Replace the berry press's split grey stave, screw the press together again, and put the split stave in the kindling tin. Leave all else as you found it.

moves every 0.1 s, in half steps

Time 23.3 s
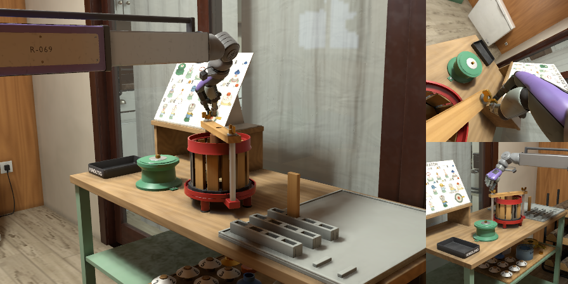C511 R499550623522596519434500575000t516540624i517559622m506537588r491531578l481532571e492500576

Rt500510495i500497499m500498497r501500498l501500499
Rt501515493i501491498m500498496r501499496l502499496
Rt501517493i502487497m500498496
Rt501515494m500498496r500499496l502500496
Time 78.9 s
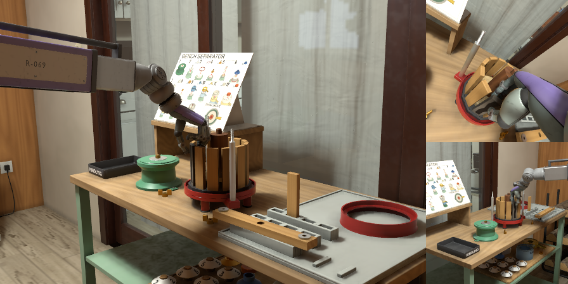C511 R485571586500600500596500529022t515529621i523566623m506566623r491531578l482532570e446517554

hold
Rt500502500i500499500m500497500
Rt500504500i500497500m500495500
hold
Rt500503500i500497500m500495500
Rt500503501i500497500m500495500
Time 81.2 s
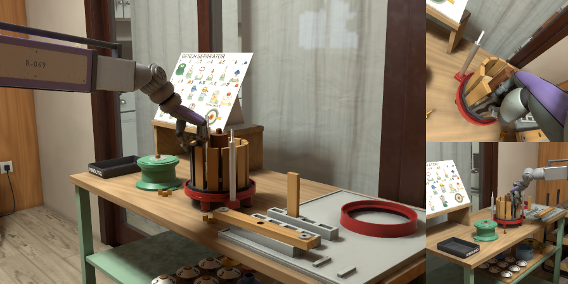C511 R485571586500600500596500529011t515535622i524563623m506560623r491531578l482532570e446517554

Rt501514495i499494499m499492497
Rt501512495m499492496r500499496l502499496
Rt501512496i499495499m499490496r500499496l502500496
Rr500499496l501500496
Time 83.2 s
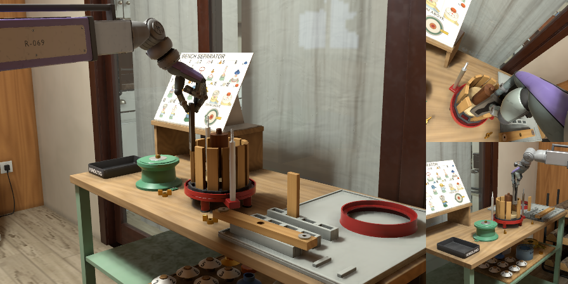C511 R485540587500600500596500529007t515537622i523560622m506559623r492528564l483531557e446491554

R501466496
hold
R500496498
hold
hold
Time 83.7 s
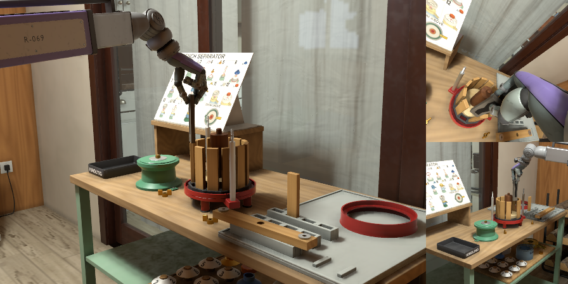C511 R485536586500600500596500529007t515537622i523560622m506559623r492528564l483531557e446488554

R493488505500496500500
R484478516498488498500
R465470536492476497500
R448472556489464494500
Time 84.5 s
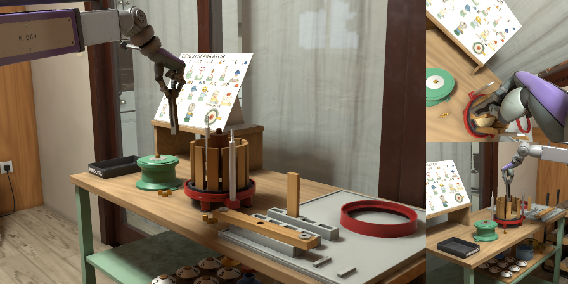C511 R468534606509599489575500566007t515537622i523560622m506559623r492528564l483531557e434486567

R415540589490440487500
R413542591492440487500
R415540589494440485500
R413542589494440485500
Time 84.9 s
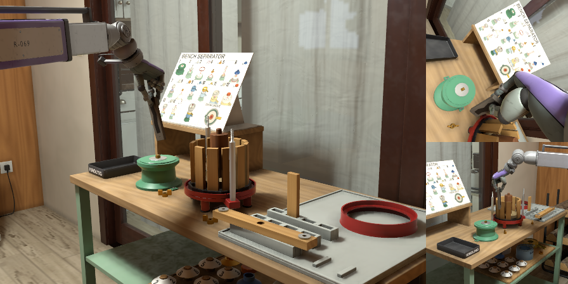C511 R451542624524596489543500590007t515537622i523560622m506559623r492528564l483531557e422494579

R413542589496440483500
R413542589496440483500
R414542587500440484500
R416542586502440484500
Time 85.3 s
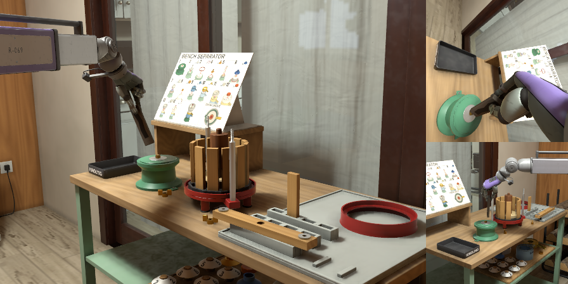C511 R435551642538592498504501600007t515537622i523560622m506559623r492528564l483531557e412502591

R416544586504440482500
R418546586504440482500
R418550586506440485500
R420552584508440485500
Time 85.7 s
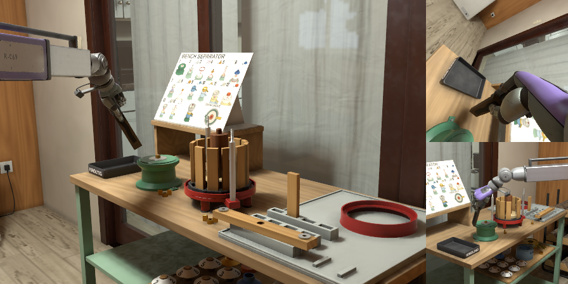C511 R418560660546587517463501593008t515537622i523560622m506559623r492528564l483531557e404512602

R427552577510444487500
R434552568510450489500
R453546550509464493500
R472542530506478497500
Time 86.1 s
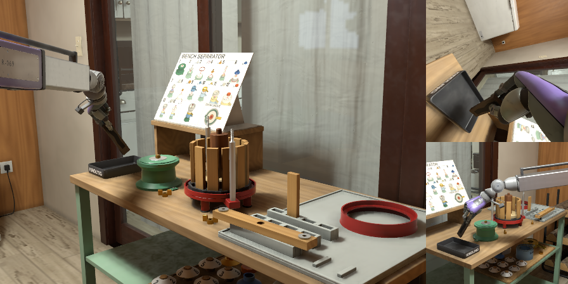C511 R405570675544582537435501576008t515537622i523560622m506559623r492528564l483531557e400523612

R486530512504490499500
R496518501
R500506498
hold
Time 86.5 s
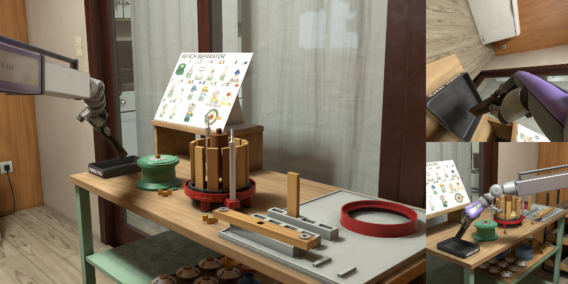C511 R403575677543581540432500573008t515537622i523560622m506559623r492528564l483531557e400527614

hold
Rt499512495
hold
R498502498
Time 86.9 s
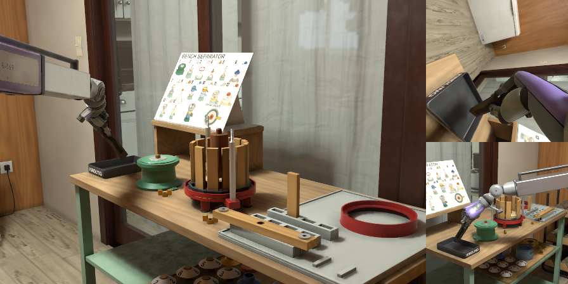C511 R403575677543581540432500573008t515537622i523560622m506559623r492528564l483531557e400527614

R498512500500502500500
R497526504500506500500
R499540506500508500500
R497544506500508500500
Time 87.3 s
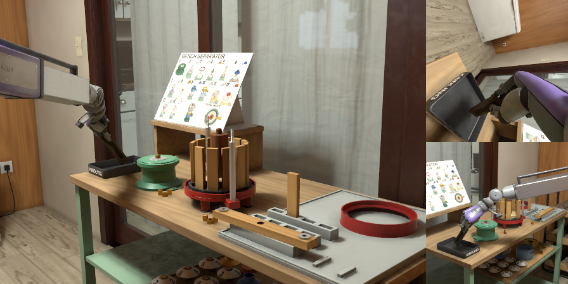C511 R403581678544581538435500576008t515537622i523560622m506559623r492528564l483531557e398532615

R499538504
R500532500502502502500
R502532498503500508500
R503536496506498515500
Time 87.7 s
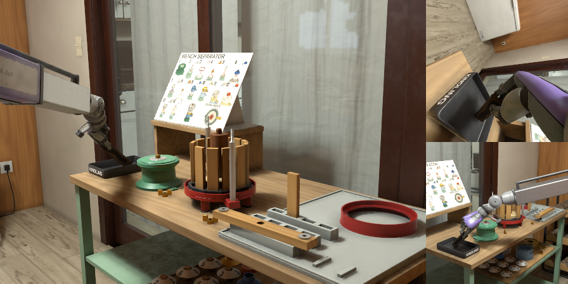C511 R403588678542582539436497577008t514537622i523560622m506559623r492528564l483531557e398539615

R503540496509498521500
R503544496511498526500
R504542497511498526500
R506542497511498526500
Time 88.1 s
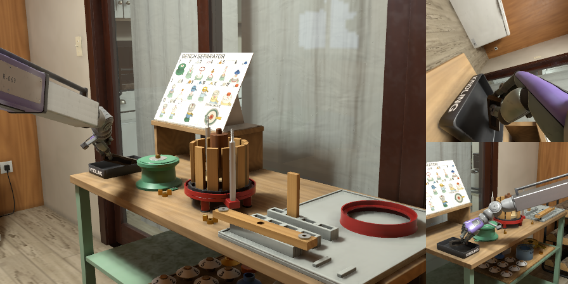C511 R403597678528585545437481575008t513537621i523560622m506559623r492528564l483531557e404549613

R504544497510496528500t502513496m500491496
R504540497511498526500
R504530499509498519500
R500518498506498513500
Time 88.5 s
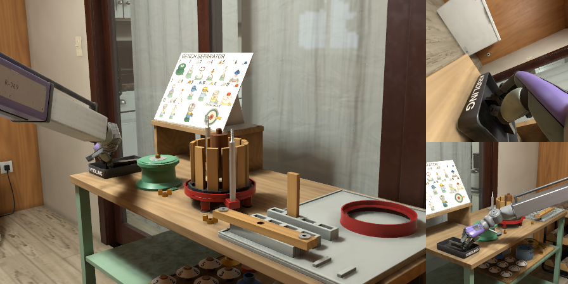C511 R403605678514585551439467572008t514537622i523560622m506559623r492528564l483531557e411560611

R500506498
hold
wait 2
Rt501507498i500498500m500495498r500500499
R500496498t500501500i500501500m499500500r500500499
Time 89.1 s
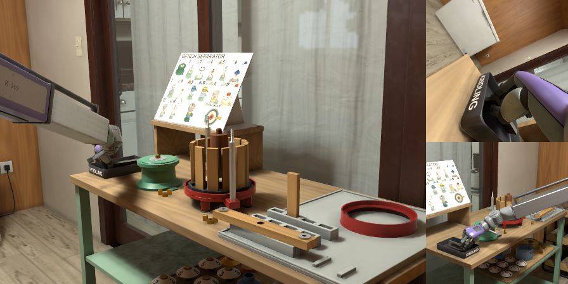C511 R403606678513585551439466572008t514536622i523560622m507559623r492528564l483531557e412562611

Rt500499500m500501500r499500500
R500494498i500501500m500501500r499500500
R500490498t500499499i500501500m500501499r500500499
R500482498i500502500r500500499
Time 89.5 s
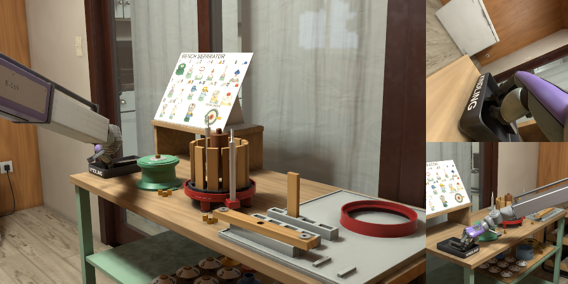C511 R403605678513585551439466572011t514534622i524561623m506560623r492528564l483530557e412561611

R500468498t500495500i500505501m500505500r500500501l500500501
R500454498t501492500i500508500m500508500r500501505l500500502
R507446491498502500500i500505500r500501505l500501508
R517446480498506502500t501496500r499503507l500500506
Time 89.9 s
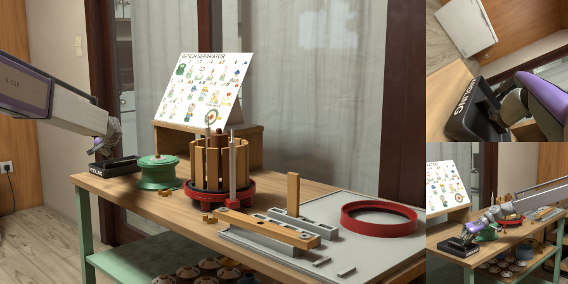C511 R403598678513585551440466572025t514528622i523568624m506567623r492529568l482531560e412554611

R538444461496512501500m500501500r499502508l500500507
R558448441494518501500r499501507l500501503
R575452425492522503500l500501502
R586452415492526503500t500501500l500502505
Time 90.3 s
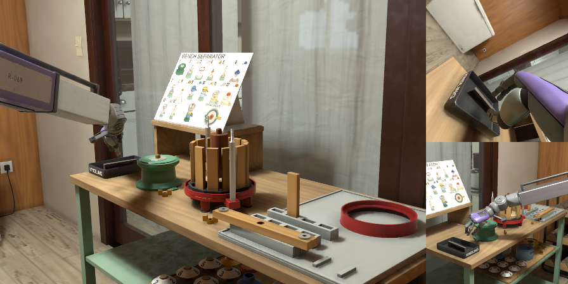C511 R414588668517587546448468580027t515526622i524568623m506568623r491531577l482531566e417544601

R591454411492526503500l500501505
R593454410492528503500r500501501
R593454410491528505500
R591456409491528505500
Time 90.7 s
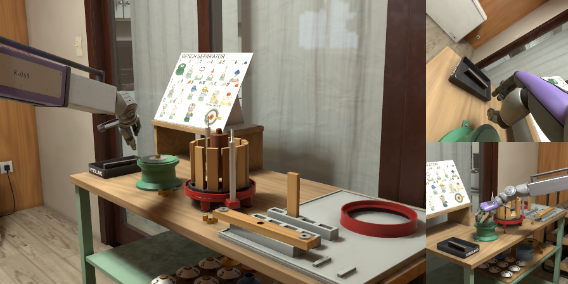C511 R432579650522590537465472589026t515527622i524568623m506568623r491532579l482532570e426534584

R591456409491526505500
R593454410491526505500
R593454410491528507500
R593456410491528507500
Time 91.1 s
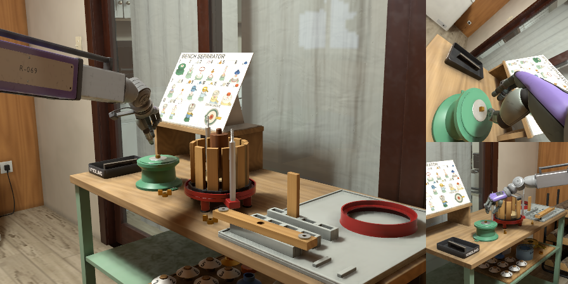C511 R451571632524593528483476596026t515527622i524568623m506568623r491532579l482532570e436525570

R593456412491528507500
R595454410491528505500
R595454408491528507500
R593456410493526507500
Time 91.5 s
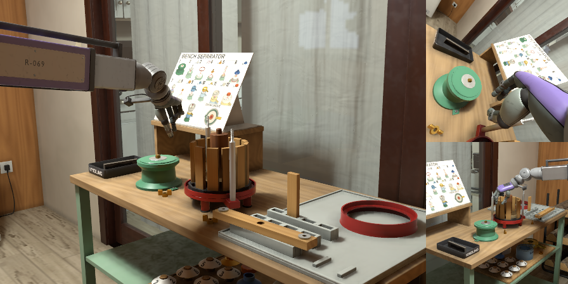C511 R469562614523596518502481598026t515527622i524568623m506568623r491532579l482532570e447515557

R593456410495526507500
R595454408495528507500
R595456410493528507500
R595454410493528509500
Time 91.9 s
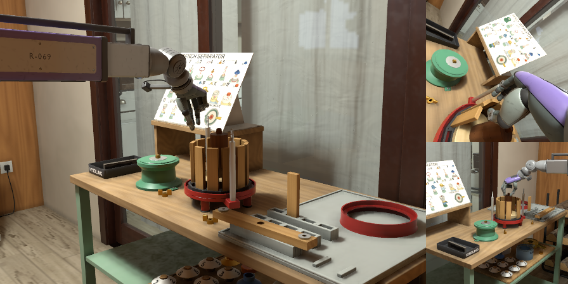C511 R488554597520597511522485596026t515527622i524568623m506568623r491532579l482532570e459507545

R595456410495526509500
R595456408497526510500
R595462406497528508500
R593472410497528508500
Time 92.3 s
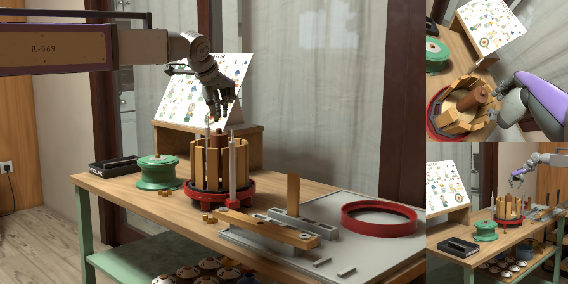C511 R506546579515599505539489591026t515527622i524568623m506568623r491532579l482532570e472499533

R595494408497528510500
R595514410497526510500
R593536412497526510500
R591548411499526508500
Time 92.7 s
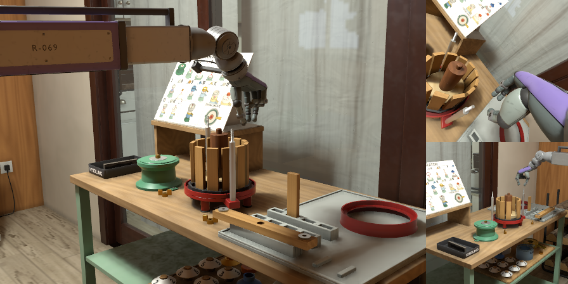C511 R525548561509600501556494583026t515527622i524568623m506568623r491532579l482532570e487499522

R588558413499526508500
R586558415499526508500
R579560420499524508500
R572558429499520506500
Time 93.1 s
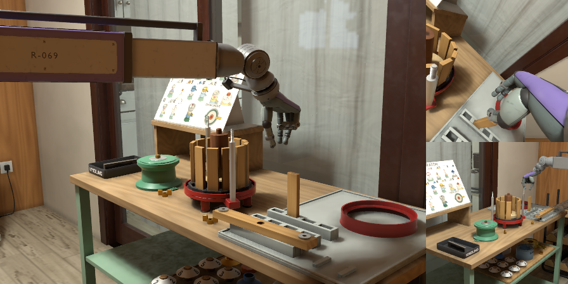C511 R542560545502600500570498571026t515527622i524568623m506568623r491532579l482532570e501508511

R552552446499514504500
R533542466500510502500
R512530483
R503518494
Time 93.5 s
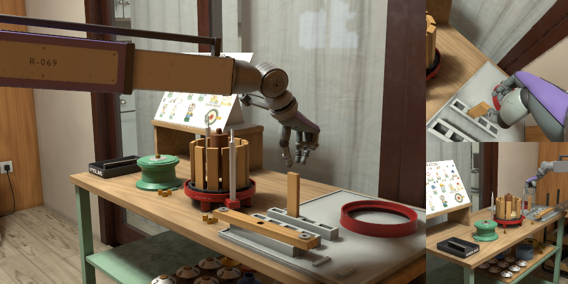C511 R550569537500600500575500566026t515527622i524568623m506568623r491532579l482532570e509516506

R500508500
R498502500
hold
hold
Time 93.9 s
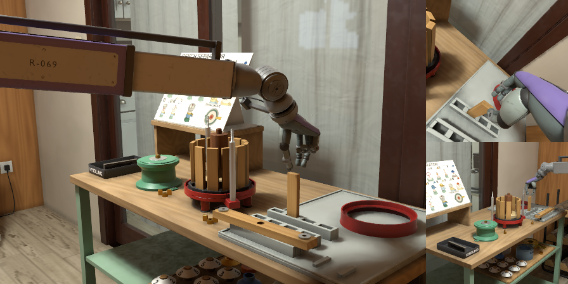C511 R550570537500600500575500566026t515527622i524568623m506568623r491532579l482532570e508517506

hold
R496510499502496500500
R494524499502492498500
R494534499
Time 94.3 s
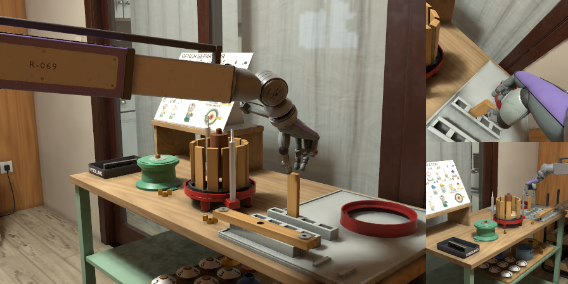C511 R549574537501600501573499568026t515527622i524568623m506568623r491532579l482532570e508519506

R496532499
R498530500
R498524498
R500514498
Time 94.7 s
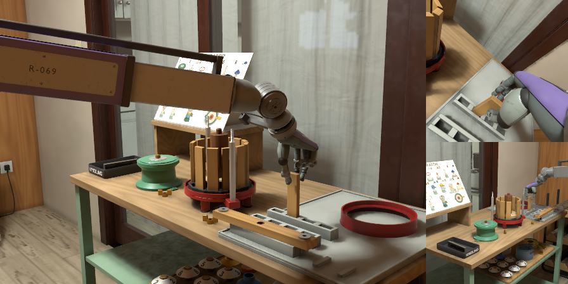C511 R549579537501600501573499568026t515527622i524568623m506568623r491532579l482532570e508525506

hold
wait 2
Rt500504500i500497500m500497500
Rt500505500i500495500m500495500
Rt500505500i500495500
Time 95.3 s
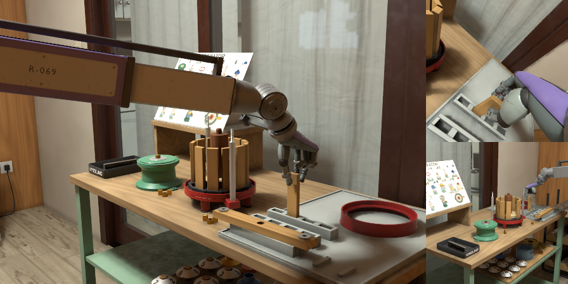C511 R549580537501600501573499568021t515530622i524566623m506566623r491532579l482532570e508525506

Rt500505500i500494499m500495500
Rt500505500i500495499m500495500
Rt500504500i500496499m500495500
Rt500504500m500495500
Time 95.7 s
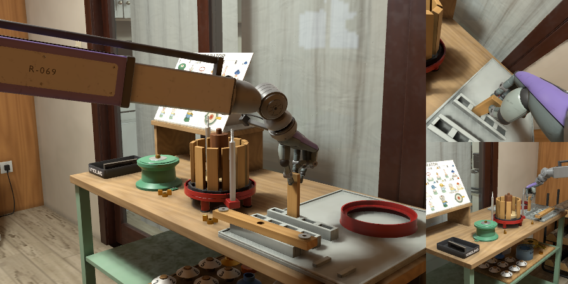C511 R549580537501600501573499568010t515535622i524560622m506560623r491532579l482532570e508525506

Rt500501499i500503501m500499500
Rt501508496i500501500m500497498r500499498l500500499
Rt502515494i499496499m500494497r501499496l501499497
Rt502518493i499492498m499491496l502499496
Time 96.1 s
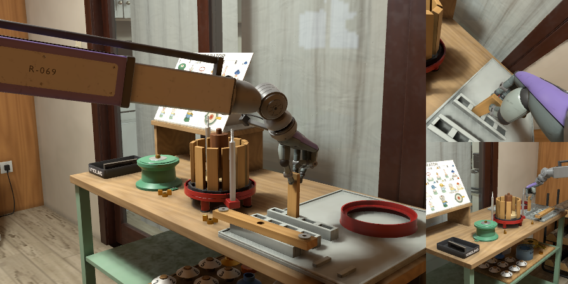C511 R549580537501600501573499568008t515537621i524562622m507559623r491531578l482532569e508525506

Rt501516494m499491496r500499496l502499496
Rm499490496r500499496l501499496
Rr500499496l501499496
Rr500499496l501499496
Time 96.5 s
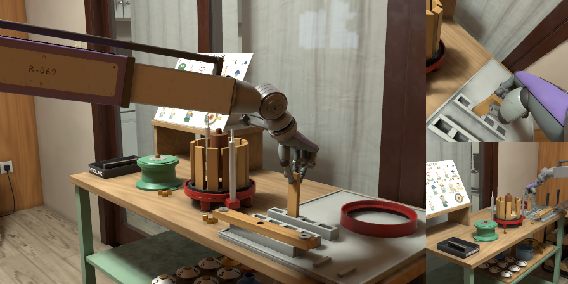C511 R549580537501600501573499568007t515538621i524561622m506559623r492530573l484530563e508525506

Rr500499496l501500496
Rr500499496
R498496498r500499496
R498488498r500499496l500500498
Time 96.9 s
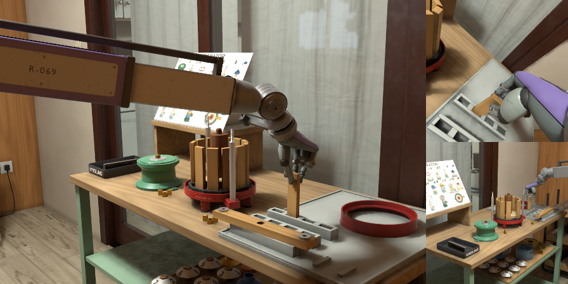C511 R549580537501600501573499568007t515538621i524561622m506559623r492529569l484530559e508525506

R498478498
R498466500r500500496l500501499
R498456500
R498448500
